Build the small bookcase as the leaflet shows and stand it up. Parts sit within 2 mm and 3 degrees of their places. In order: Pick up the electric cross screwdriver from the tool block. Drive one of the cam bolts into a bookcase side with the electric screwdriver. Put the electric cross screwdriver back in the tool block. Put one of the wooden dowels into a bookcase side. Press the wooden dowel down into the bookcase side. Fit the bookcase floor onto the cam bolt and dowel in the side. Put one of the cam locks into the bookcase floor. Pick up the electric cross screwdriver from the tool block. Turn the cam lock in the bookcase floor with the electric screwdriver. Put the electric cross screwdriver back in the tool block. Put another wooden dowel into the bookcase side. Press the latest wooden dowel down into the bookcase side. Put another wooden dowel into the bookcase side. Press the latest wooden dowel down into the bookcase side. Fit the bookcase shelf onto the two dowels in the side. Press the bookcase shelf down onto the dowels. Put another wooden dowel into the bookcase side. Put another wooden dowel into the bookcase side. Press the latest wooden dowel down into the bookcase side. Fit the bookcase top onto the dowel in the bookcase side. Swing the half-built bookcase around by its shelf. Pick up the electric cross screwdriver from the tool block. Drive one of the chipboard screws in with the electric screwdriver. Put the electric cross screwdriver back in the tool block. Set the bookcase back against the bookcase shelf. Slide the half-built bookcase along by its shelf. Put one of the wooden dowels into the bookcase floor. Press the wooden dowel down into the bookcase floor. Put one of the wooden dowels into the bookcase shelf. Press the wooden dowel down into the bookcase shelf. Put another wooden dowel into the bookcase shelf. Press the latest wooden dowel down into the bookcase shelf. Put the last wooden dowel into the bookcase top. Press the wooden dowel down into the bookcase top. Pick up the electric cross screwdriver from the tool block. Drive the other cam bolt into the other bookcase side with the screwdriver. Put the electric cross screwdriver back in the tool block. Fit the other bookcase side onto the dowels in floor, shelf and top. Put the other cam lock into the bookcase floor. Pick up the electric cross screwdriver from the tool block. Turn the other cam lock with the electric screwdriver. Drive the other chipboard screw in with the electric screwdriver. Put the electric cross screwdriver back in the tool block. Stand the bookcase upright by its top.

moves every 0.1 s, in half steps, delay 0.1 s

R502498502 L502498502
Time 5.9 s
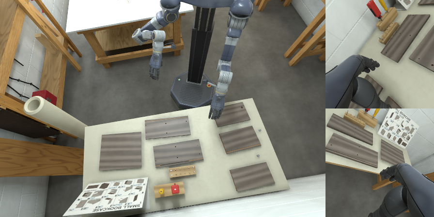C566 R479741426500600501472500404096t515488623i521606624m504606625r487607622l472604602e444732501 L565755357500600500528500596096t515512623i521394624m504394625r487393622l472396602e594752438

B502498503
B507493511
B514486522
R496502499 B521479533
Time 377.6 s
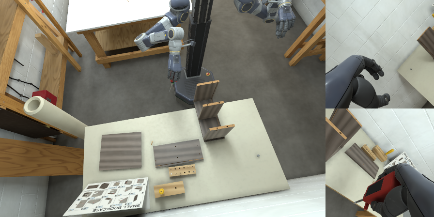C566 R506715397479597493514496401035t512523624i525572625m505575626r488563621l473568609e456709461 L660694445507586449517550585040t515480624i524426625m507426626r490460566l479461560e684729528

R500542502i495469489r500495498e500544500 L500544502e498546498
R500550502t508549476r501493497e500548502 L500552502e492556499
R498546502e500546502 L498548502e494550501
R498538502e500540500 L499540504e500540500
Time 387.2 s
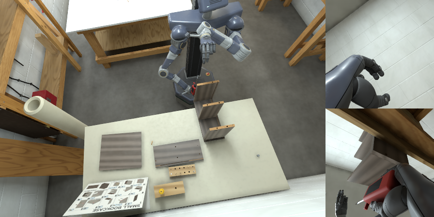C566 R547807426500400500547500411035t515523624i519573625m504573625r488561619l473568609e482813477 L548691402499547412501588547040t515480624i524426625m507426626r490460566l479461560e616727444

R502536502e498540500 L501538504e502542500
R500538502e498540500 L501540504e502542500
R500540502r500502501e500540500 L503540504e502544500
R500536502r500504501e498540500 L503538504e502542500
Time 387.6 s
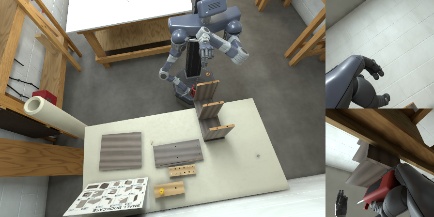C566 R547816426500400500547500411035t515523624i519573625m504573625r488560620l473568609e482822477 L548700402499547412501588547040t515480624i524426625m507426626r490460566l479461560e616736444

R502536502e498540500 L502540502e502544500
R502540502t505549475r500501500e500542500 L502542502e502544500
R500538502r500498500e500542500 L503540504e502544500
R500538502e498540498 L501540504e500544500
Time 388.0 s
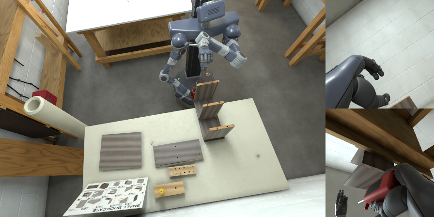C566 R547825426500400500547500411035t514523624i519573625m504573625r488561620l473568609e482832477 L548709402499547412501588547040t515480624i524426625m507426626r490460566l479461560e617745444

R502540502r501500500e500542498 L501540504e500544500
R502542502r500504501e500542500 L502542502e502546500
R500536502e498540500 L502538502e502542500
R500534502r500501500e498538500 L503538504e502542500
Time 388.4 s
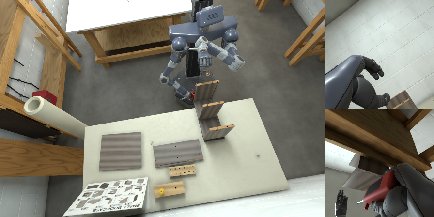C566 R547835426500400500547500411035t514523624i519573625m504573625r488562620l473568609e482841477 L548718402499547412501588547040t515480624i524426625m507426626r490460566l479461560e616754444

R500536502r500498499e498538500 L501538504e502542500
R502538502e500540500 L503538504e502542500
R502538502e500540500 L502538502e502542500
R502536502e498540500 L503538504e502542500
